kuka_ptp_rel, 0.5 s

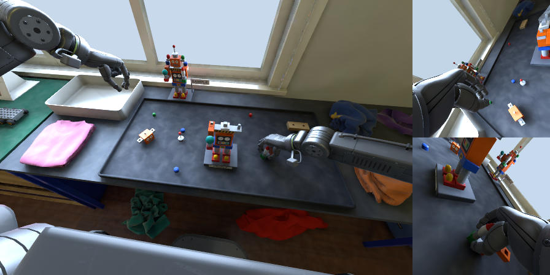R joints 85 61 -112 112 69 -28 16, 481 -176 36, 0 6 -100, 70 71 4, 27, tips 12 20 104, 20 60 106, 5 59 105, -9 34 51, -18 33 47. L joints 118 77 -102 108 99 -65 2, 495 321 281, 0 0 -100, -87 49 0, 6, tips 13 -30 105, 20 -48 106, 5 -49 105, -8 -34 56, -18 -33 50. Torso joints 611. Base. Camera 127 11 554, 61 9 -79, 14 -99 0

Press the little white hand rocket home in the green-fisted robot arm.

R: PTP_REL {A1 2.47, A2 2.13, A3 1.77, A4 3.40, A5 -0.37, A6 -2.48, A7 2.19}
R: GRIP(27.8)
R: SET_ring({ring_x 0.1, ring_y -0.7, ring_z 4.5})
R: SET_little({little_x 0.2, little_y -1.0, little_z 2.3})
L: PTP_REL {A1 0.02, A2 0.06, A3 0.01, A4 0.06, A5 -0.01, A6 -0.01, A7 0.01}
L: GRIP(5.4)
